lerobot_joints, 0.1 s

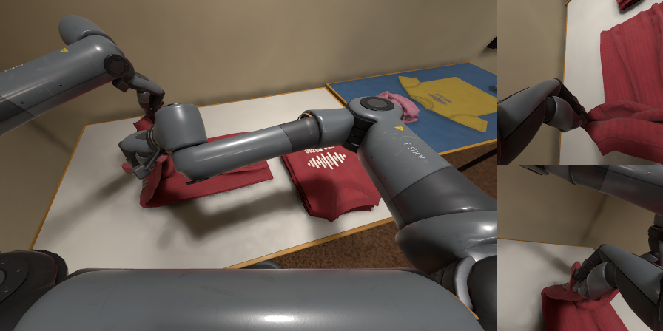R joints 80 24 -77 118 44 -50 65, 361 269 179, -8 30 -95, 48 85 23, 0, tips 15 37 124, 24 52 125, 6 51 126, -13 47 121. L joints 55 83 -45 111 83 -74 -2, 578 318 186, -8 34 -94, -75 60 28, 0, tips 15 -40 124, 23 -46 124, 6 -53 125, -13 -48 121. Torso joints 610. Base. Head 0 55. Camera 122 0 534, 57 0 -82, 0 -100 0
{"right_j1.pos": 80.3, "right_j2.pos": 23.5, "right_j3.pos": -76.7, "right_j4.pos": 117.6, "right_j5.pos": 44.4, "right_j6.pos": -49.6, "right_j7.pos": 65.4, "right_grip.pos": 0, "right_thumb_x.pos": 15.3, "right_thumb_y.pos": 37.2, "right_thumb_z.pos": 123.8, "right_index_x.pos": 23.9, "right_index_y.pos": 51.6, "right_index_z.pos": 124.8, "right_middle_x.pos": 5.6, "right_middle_y.pos": 50.6, "right_middle_z.pos": 125.9, "right_ring_x.pos": -12.6, "right_ring_y.pos": 47.2, "right_ring_z.pos": 121.1, "left_j1.pos": 54.8, "left_j2.pos": 83.0, "left_j3.pos": -45.2, "left_j4.pos": 111.4, "left_j5.pos": 83.0, "left_j6.pos": -74.2, "left_j7.pos": -1.6, "left_grip.pos": 0, "left_thumb_x.pos": 15.3, "left_thumb_y.pos": -39.9, "left_thumb_z.pos": 124.3, "left_index_x.pos": 23.4, "left_index_y.pos": -46.3, "left_index_z.pos": 123.5, "left_middle_x.pos": 5.6, "left_middle_y.pos": -52.9, "left_middle_z.pos": 124.9, "left_ring_x.pos": -12.6, "left_ring_y.pos": -47.7, "left_ring_z.pos": 121.1, "t1.pos": 610.3, "forward.pos": 0.0, "left.pos": 0.0, "turn_left.pos": 0.0, "pan.pos": 0.0, "tilt.pos": 55.0}

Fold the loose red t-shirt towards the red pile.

{"right_j1.pos": 80.7, "right_j2.pos": 22.0, "right_j3.pos": -76.9, "right_j4.pos": 116.4, "right_j5.pos": 45.1, "right_j6.pos": -48.7, "right_j7.pos": 64.3, "right_grip.pos": 0, "right_thumb_x.pos": 21.4, "right_thumb_y.pos": 72.1, "right_thumb_z.pos": 106.8, "right_index_x.pos": 21.9, "right_index_y.pos": 32.5, "right_index_z.pos": 115.6, "right_middle_x.pos": 5.6, "right_middle_y.pos": 38.4, "right_middle_z.pos": 119.1, "right_ring_x.pos": -13.0, "right_ring_y.pos": 47.1, "right_ring_z.pos": 121.1, "left_j1.pos": 53.7, "left_j2.pos": 85.6, "left_j3.pos": -45.4, "left_j4.pos": 112.4, "left_j5.pos": 83.8, "left_j6.pos": -72.7, "left_j7.pos": -1.0, "left_grip.pos": 0, "left_thumb_x.pos": 21.9, "left_thumb_y.pos": -76.0, "left_thumb_z.pos": 105.6, "left_index_x.pos": 22.5, "left_index_y.pos": -28.8, "left_index_z.pos": 114.6, "left_middle_x.pos": 5.6, "left_middle_y.pos": -39.9, "left_middle_z.pos": 118.6, "left_ring_x.pos": -13.1, "left_ring_y.pos": -48.1, "left_ring_z.pos": 121.1, "t1.pos": 612.8, "forward.pos": -0.3, "left.pos": 0.0, "turn_left.pos": -0.8, "pan.pos": -0.1, "tilt.pos": 55.0}
